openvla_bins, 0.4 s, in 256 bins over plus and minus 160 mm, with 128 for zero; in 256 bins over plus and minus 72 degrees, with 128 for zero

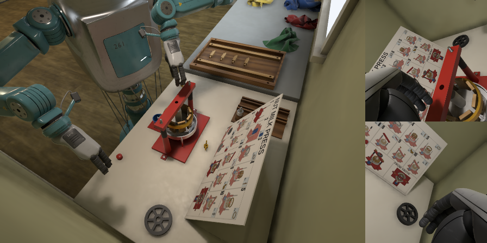R -236 115 550, 7 63 78, 79 44 -42, 33, tips 15 23 125, 21 71 125, 4 71 125. L -24 -161 719, 7 61 79, -39 -71 59, 37, tips 15 -21 124, 21 -73 125, 4 -73 125. Base. Camera 1482, -6 -63 -78

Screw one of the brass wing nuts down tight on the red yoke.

128 128 128 128 128 128 88 128 128 128 128 128 128 128 128 128 129 86 162 131 167 177 75 128 123 127 128 132 127 128 131 127 128 128 128
